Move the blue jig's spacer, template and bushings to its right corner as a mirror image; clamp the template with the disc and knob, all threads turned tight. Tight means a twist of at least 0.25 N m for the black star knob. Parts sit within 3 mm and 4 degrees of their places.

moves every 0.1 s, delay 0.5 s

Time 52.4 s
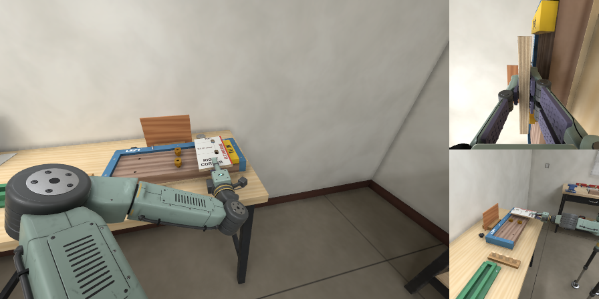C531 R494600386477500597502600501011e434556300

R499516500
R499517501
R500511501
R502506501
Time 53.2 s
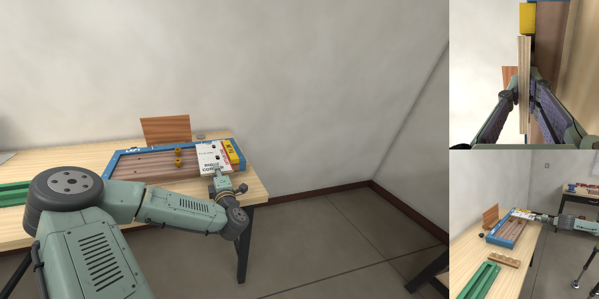C531 R494606386477500597500600500011e435560303

R500500502500501500500
hold
hold
R500500502500501500524
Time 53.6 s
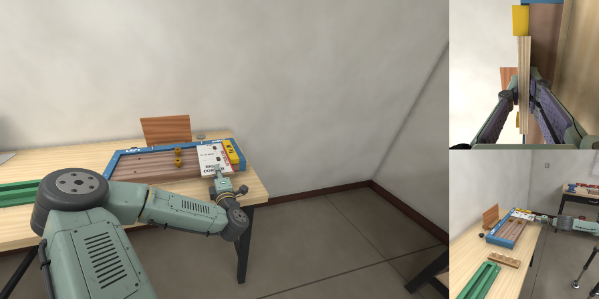C531 R495608387477500597500600501011e435561304

hold
hold
R500500500
hold
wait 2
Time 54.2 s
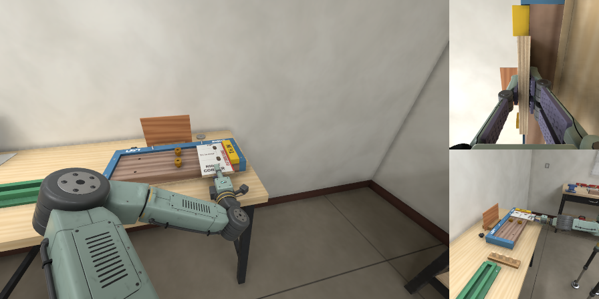C531 R495608388477499597500600501012e436561304

hold
R502500490
R505500479499500500510
R507498468499500498500
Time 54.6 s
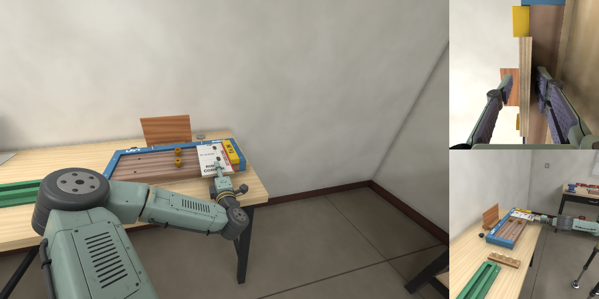C531 R495608388478499598500600501036e435561304

R506495464498500495500
R501489473496499490500
R496483489494498485500
R494480497492498482500
R493480499492498482500
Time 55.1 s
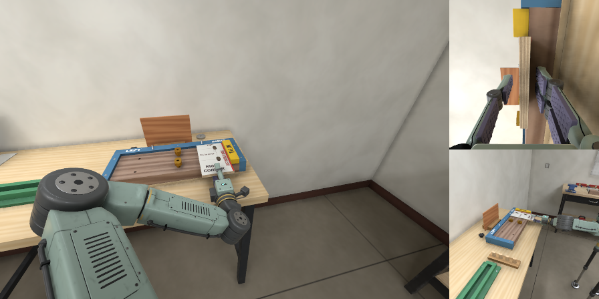C531 R496608385478500598500600500036e435561304

R492480499492497482500
R492483500492497482500
R490485502492496482500e486508481
R488487504492495483500
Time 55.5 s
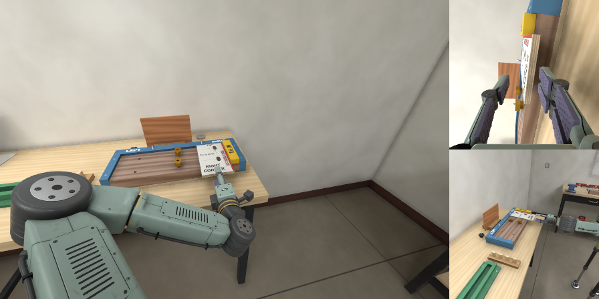C531 R497604373478508597514599495046e431559298

R486490506492494483500
R485493507493494483500
R483495509493493483500
R482497510492493484500
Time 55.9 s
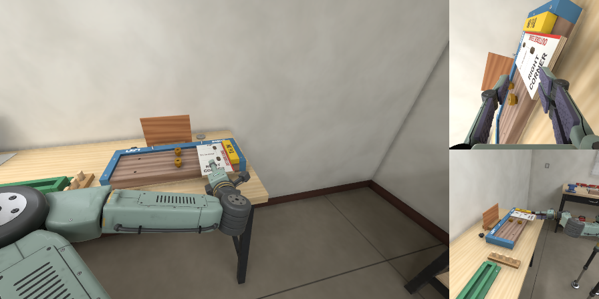C531 R494596373479526594540590484046e424558287

R482498511492492484500
R481498511492491485500
R481498511491491486500
R481498511491490486500
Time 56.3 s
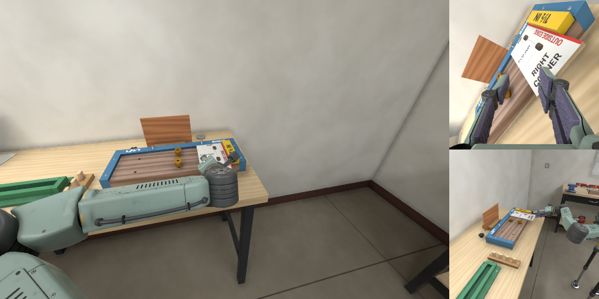C531 R488591375480542588563574479046e419563282

R482499510492489486500
R482499510492489486500
R481499511492489487500
R481500511491488487500
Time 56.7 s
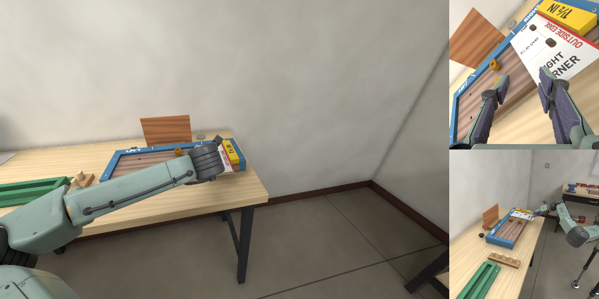C531 R480590379482557580581554480046e417567280

R482501511491488487500
R482501510491487488500
R481502510491487489500
R482502510491487490500
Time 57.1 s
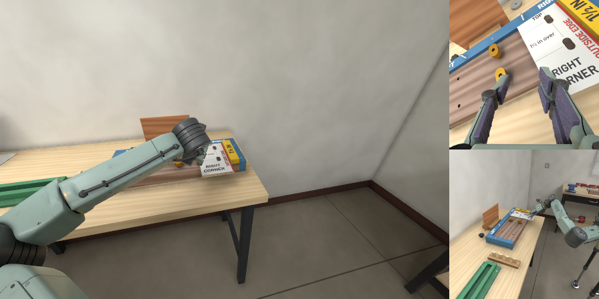C531 R472589384484570569593533488046e418569282

R482503510491486491500
R483503510491486492500
R489502506495492495500
R496501502498497498500
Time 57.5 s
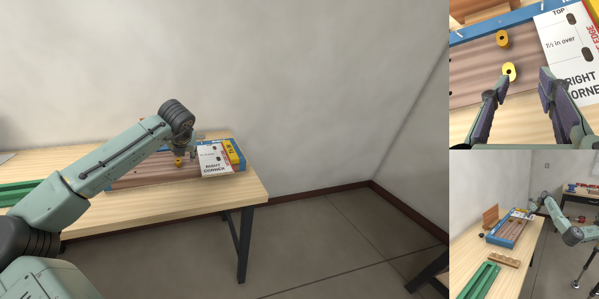C531 R464590389488582556599514502046e420569286

hold
hold
R500510503501500501500
R500520506
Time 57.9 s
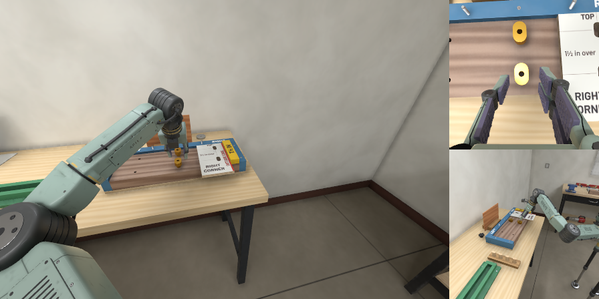C531 R457591393490590542598501521046e424569292

R499523507e499509501
R499517505
R499509502
R500504501
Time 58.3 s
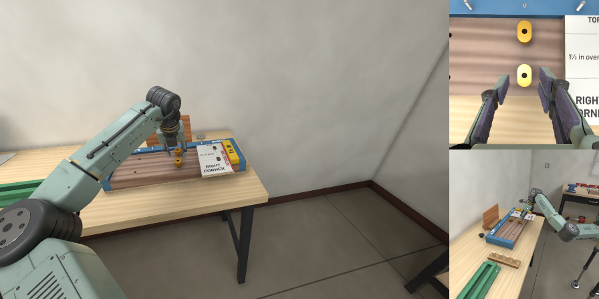C531 R456591393491591540597499523046e424569293

hold
hold
R500500500500500500460
R500500500500500500460
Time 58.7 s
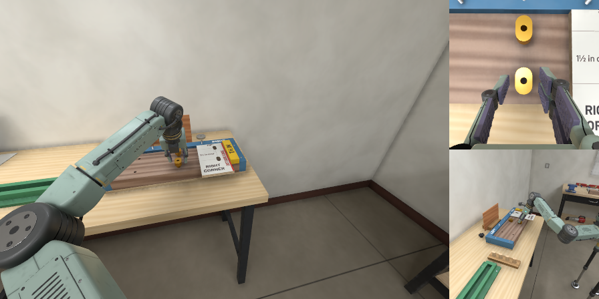C531 R455598395490591540597500523046e424572294

R500500500500500500460
R500500500500500500460
hold
hold
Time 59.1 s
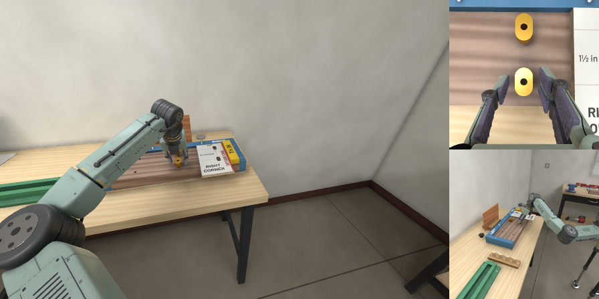C531 R455600396490591541597500523046e424573294

hold
hold
hold
hold
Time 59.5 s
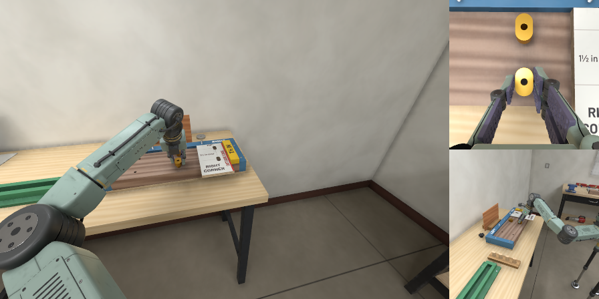C531 R455600396490591541597500523028e424573294

R500493500
R504486500
R520483503
R539484507
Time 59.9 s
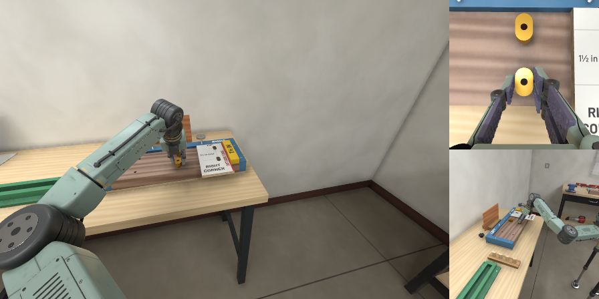C531 R455600396490591541597500523027e424573294

R552488510e524486526
R555493511e527487527
R554498511e528491526
R554502511e528497525
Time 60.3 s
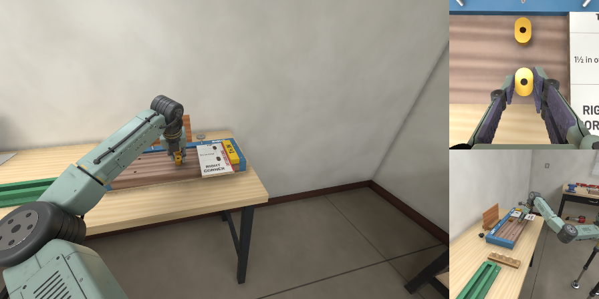C531 R457597396490591541597500524027e425572294

R545505509e524498520
R536507507
R518505503
R506502501
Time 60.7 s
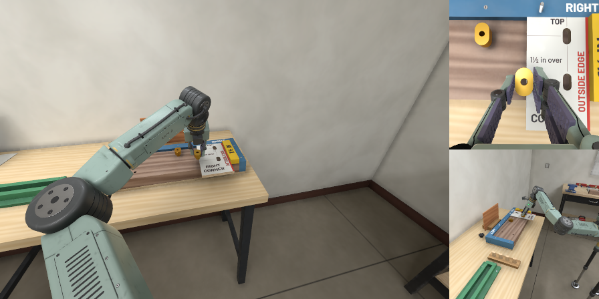C531 R478593401490591540597500524027e434566304

hold
hold
R500502500
R500505501
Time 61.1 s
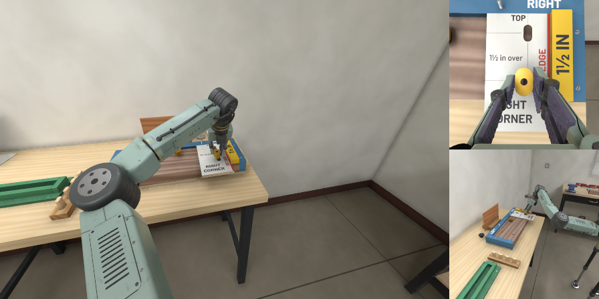C531 R496595404490591540597500524027e445565313

R500507501
R500508500
R500508500
R500507501
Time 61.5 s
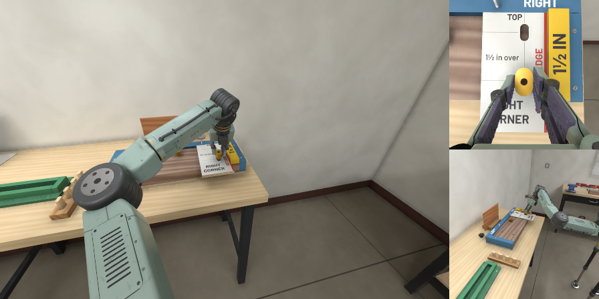C531 R496595404490591541597500523027e445566314

R500504500
R500501500
hold
hold
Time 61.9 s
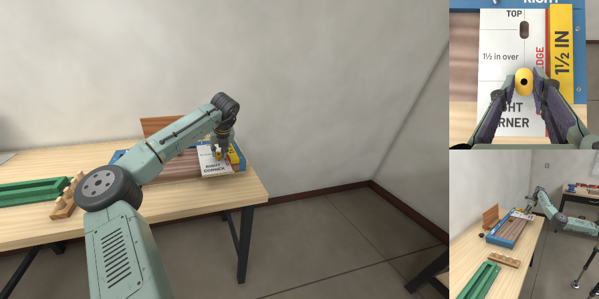C531 R496598405490591541597500523027e445567314

R500500500500500500516
hold
hold
hold
hold
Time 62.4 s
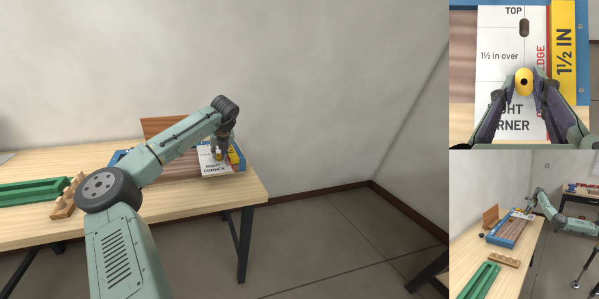C531 R496600405490591541597500523027e445568314

hold
hold
hold
R500490500
